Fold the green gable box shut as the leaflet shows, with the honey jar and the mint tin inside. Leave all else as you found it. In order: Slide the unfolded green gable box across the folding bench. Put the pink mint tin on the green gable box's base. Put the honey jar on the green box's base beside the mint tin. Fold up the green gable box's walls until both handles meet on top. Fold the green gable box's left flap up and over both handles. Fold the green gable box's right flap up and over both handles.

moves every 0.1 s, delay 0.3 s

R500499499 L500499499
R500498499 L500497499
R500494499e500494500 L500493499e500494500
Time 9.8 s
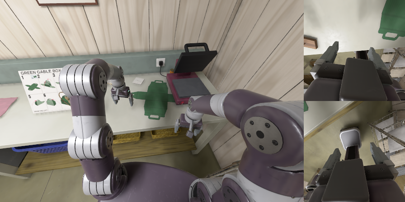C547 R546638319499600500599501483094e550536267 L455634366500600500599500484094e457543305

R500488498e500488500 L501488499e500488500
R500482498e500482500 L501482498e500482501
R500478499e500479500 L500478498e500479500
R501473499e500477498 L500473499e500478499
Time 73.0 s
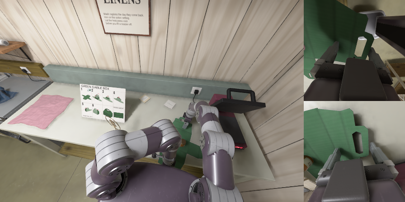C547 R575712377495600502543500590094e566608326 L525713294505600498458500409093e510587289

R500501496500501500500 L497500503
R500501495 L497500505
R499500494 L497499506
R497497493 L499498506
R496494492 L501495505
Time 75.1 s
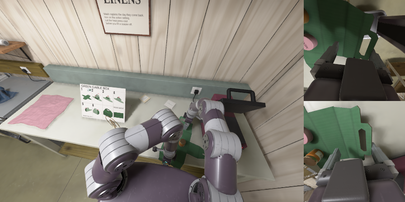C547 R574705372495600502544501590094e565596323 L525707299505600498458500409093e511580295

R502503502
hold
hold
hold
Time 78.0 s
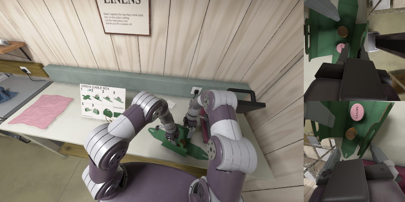C547 R563681341494596473497527596094e559572313 L540682325535592483457499410034e495570307

hold
R498500496501500500500 L501500502500500499484
R497500493501500501500 L503500506499501498500
R496499490501499501500 L505500510498501497500
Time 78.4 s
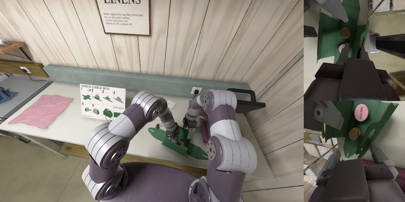C547 R563680339495595471495529596094e559572313 L541682327537591482456500410034e495571308

R495499488502499501500 L507500512498501497500
R493499487502500502500 L507500512499502497500
R493499488502503503500 L505500510500502497500
R491500491503511504500 L502500506
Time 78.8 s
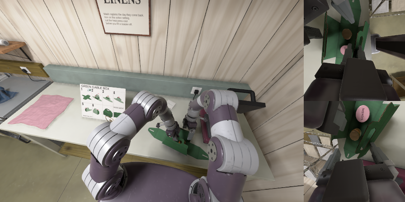C547 R562680337494596472494527596094e558570312 L542682329539590480455500410018e495573310

R489500494503519505500 L500500501500500499500
R489500496503523505500
R489501497504523505500
R490503498508518504500
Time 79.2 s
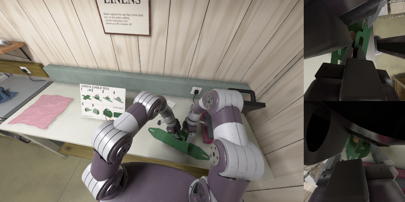C547 R559680333488597478500523597094e559567308 L545683333542588478453500411018e495576313

R493504498512512502500
R496504498512507500500
R498503498509504498500
L499499500
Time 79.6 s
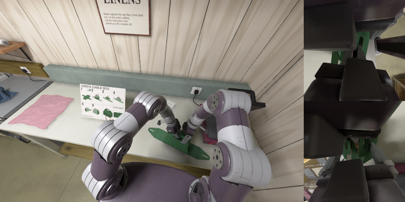C547 R554681332476597492529516594094e561565304 L545683333542588478454500411018e495576313

R499500499501500500500
R499500499
hold
hold
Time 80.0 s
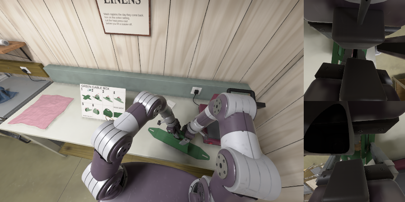C547 R554682332477597507536502593094e561564300 L545683334542588478454500411018e495576314

L497498497
L496497494
R498500498500501499500 L494494492
R497499499500503499500 L492489493
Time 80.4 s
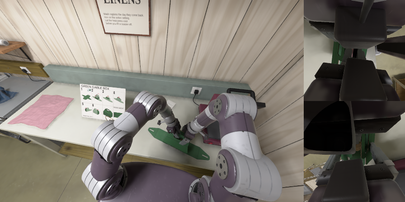C547 R554682332476597507536502593094e561564300 L545683334542588478454500411018e495576314

R496499499500507498500 L488480497
R495499500500510497460e497499499 L483474503500500500512e488478498
R495499501499508497490 L473483513500500501500
R497499503499504496490 L463495523501500502500
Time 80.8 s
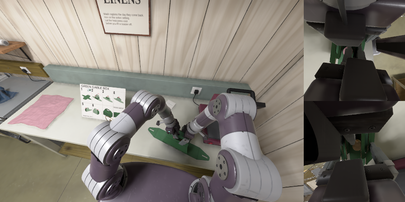C547 R553682332478597508539502592094e560564300 L542679331542588479454500411018e494573312

R499501504499502496460 L456507531501500503500
R499501506500501497490 L454510535501500503500
R499500504499500497490 L452512535501500503500
R499500503499500497490 L452513534502500503482
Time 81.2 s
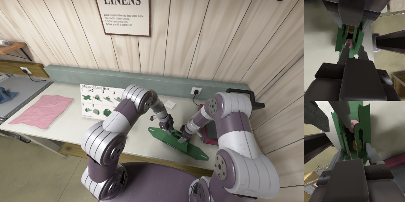C547 R552683333484598508548501588057e557564301 L530674339541589480454501411030e487568314

R499500501500500499490 L453518531501500503500
R500499499500500500494 L455524528501500502500
R500499498500500500490 L457530524
R500500499500500500491 L460535521
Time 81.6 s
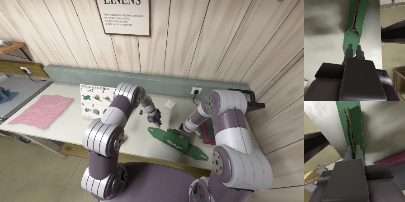C548 R552684335488599507548500588012e556563303 L511680353538590480454500411012e477572322

R500499499500499500494 L468530516
R500499499500499500494 L476522511501500501500
R500498498501500500500 L487511505
R500498498
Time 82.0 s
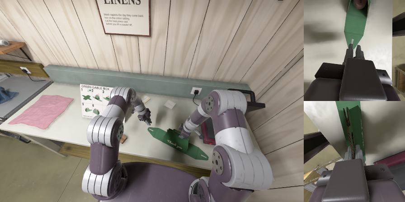C548 R552684334488599507548500588009e556563303 L494693363537591480454500411012e467584331

L500500498
hold
hold
hold
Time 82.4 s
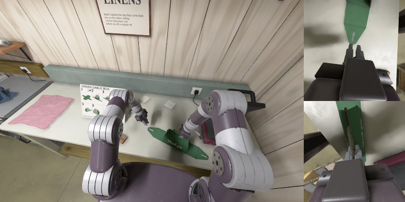C548 R552684334488599507548499588008e556563303 L489697365537591481454500411012e464590334

hold
hold
R501498498
L501499498
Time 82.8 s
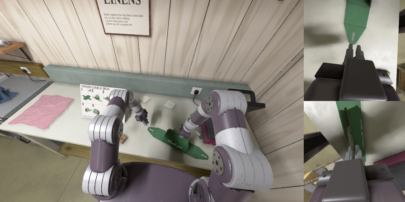C548 R552684334488599507548500588008e556563303 L489698365536591481454500411012e464590334

hold
L500499499
hold
R500498498 L499500499
R500493498 L499505500500500499500
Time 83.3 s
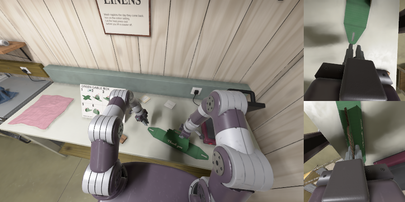C548 R553684334488599507548500588008e556563303 L489697365536591481454500411012e464590334

R500487499 L497512502499500498500
R500480500 L495520503498500497500
R500476499 L494526504498500495500
R499477499 L496526504498500495500
R499483499 L500522501498500496500
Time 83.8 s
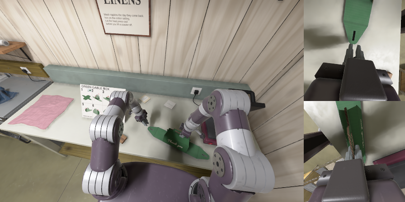C547 R553680334488599507548499588008e556561302 L488701366538590480453500411012e463593335

L508512497
R501499498 L515501492500500499500
R501507498 L515487491
R501513498 L512477492
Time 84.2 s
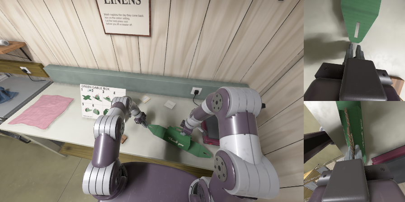C548 R553672334488599507548499588008e556555297 L488712367544587476453499412012e461606338

R499516499 L512475492
R499515500 L514477491500500499500
R499514500 L518478490
R500513499 L521479488499500498500
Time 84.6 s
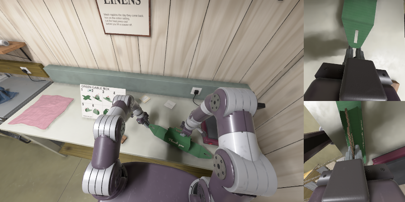C548 R553677334488599507548500588008e555557299 L493706365544587477453500412012e463602337

R500512498 L526476485498500498500
R500511498500500500500 L530474483498500497510
R500511498 L533477481498501496500
R500512498 L535481480497501495500
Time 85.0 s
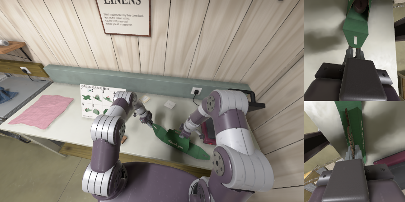C548 R553683334488599507548500588009e556563302 L502697360546586476454500411012e468593334

R500510498 L535487481497500495500
L533492483497500495500
L525496487
L515499491
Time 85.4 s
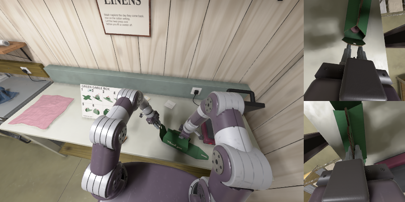C547 R553687335488599508548499588008e557566305 L516688353550582473453500412022e475585330

L506500495
L501499498
hold
hold
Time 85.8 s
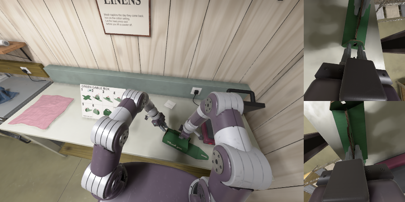C547 R553687335488599508548499588008e556567305 L525687348553580472453500412022e480584327

hold
R499505497 L501500499
R499507496 L501501498
R499508496 L502501497500500499500
R499508496 L503502497
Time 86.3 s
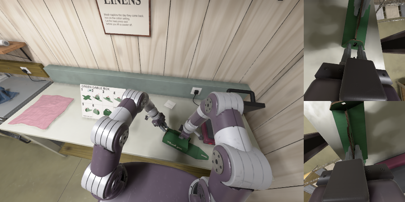C547 R553687335488599508548499588008e556567305 L525687348553580472453500412022e481584327

L505503497
L506503496
R500503498 L506503496
L506503496
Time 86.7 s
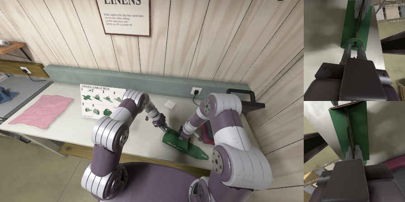C547 R552689334488599507548500588008e556568305 L527688347553580472453500412022e481585327

L505502496
L504502497
hold
hold
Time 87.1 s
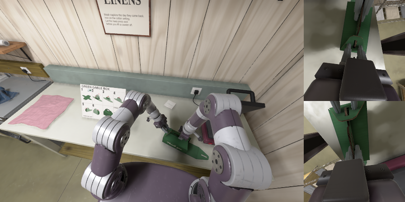C547 R552690334488599507548499588008e556568305 L529689346553580472453500412022e483586326

R500503498500500500532 L501500499
L499498500
R500501499 L496496501
R500496499 L494492502500500501523
R501493498 L494488502501500501500
